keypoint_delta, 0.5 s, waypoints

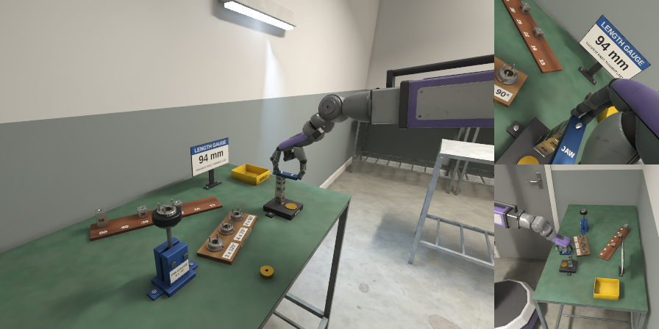R 128 267 695, -1 100 1, -86 -1 51, 61, tips 15 9 122, 23 85 123, 6 85 123, -8 29 64, -17 31 56. Base. Camera 400, 0 33 94, 100 -1 0

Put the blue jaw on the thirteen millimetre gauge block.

R500493500503499498495499502t500499500i500501500m500501500r500500499l500500501
